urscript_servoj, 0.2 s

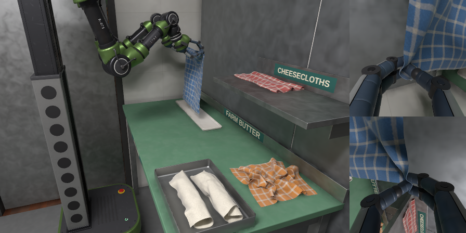R joints -20 11 117 -8 -104 16, 633 -82 1218, 90 0 -43, 43 0 90, 0, tips 0 -3 141, 12 6 145, -12 6 144. L joints -9 8 120 -4 -104 8, 633 158 1218, 90 0 -43, -43 0 -90, 0, tips 0 0 144, 12 -6 146, -12 -7 146. Torso joints 818. Base. Camera 103 -1269 1393, 28 88 -39, 95 -31 -1
servoj([-0.3501, 0.1929, 2.0383, -0.1481, -1.8205, 0.2827]) # right
rq_move(255) # right
set_thumb([0.000, -0.003, 0.141]) # right
set_index([0.012, 0.006, 0.145]) # right
set_middle([-0.012, 0.006, 0.144]) # right
servoj([-0.1646, 0.1470, 2.0979, -0.0697, -1.8185, 0.1332]) # left
rq_move(255) # left
set_thumb([0.000, 0.000, 0.144]) # left
set_index([0.012, -0.006, 0.146]) # left
set_middle([-0.012, -0.007, 0.146]) # left
set_torso([0.818])
set_base([0.000, 0.000, 0.0000])

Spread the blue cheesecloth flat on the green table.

servoj([-0.3336, 0.2351, 1.9677, -0.1398, -1.8034, 0.2723]) # right
set_thumb([0.000, 0.009, 0.135]) # right
set_index([0.012, -0.006, 0.140]) # right
set_middle([-0.012, -0.005, 0.139]) # right
servoj([-0.1571, 0.1872, 2.0282, -0.0661, -1.7944, 0.1283]) # left
set_thumb([0.000, -0.016, 0.134]) # left
set_index([0.012, 0.009, 0.138]) # left
set_middle([-0.012, 0.008, 0.139]) # left
